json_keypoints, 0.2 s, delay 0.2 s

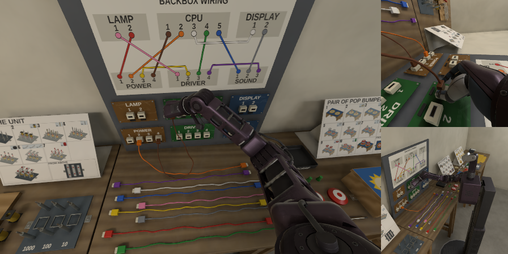R 622 -160 1118, 66 -16 -74, 26 97 2, 10, tips 12 24 104, 14 55 105, 6 38 52, -8 36 47, -18 36 42. Base. Head -23 43. Camera 127 -35 1526, 67 -28 -68, -39 -92 0
{"arm": {"points": [542.6, -140.2, 1205.8, 617.6, -174.4, 1117.2, 625.4, -145.0, 1117.8], "thumb": [12.2, 23.6, 104.3], "index": [14.1, 55.0, 104.9], "middle": [5.9, 38.3, 52.2], "ring": [-8.1, 35.7, 47.2], "little": [-18.5, 35.7, 42.3]}, "base": [0.0, 0.0, 0.000], "head": [-0.398, 0.752]}

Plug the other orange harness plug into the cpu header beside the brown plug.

{"arm": {"points": [529.0, -136.1, 1231.0, 603.3, -173.5, 1142.5, 612.8, -137.4, 1143.2], "thumb": [12.6, 17.7, 104.3], "index": [13.0, 59.8, 104.9], "middle": [5.4, 36.2, 60.6], "ring": [-8.1, 34.2, 51.8], "little": [-17.5, 33.1, 47.8]}, "base": [-0.2, 0.0, 0.000]}
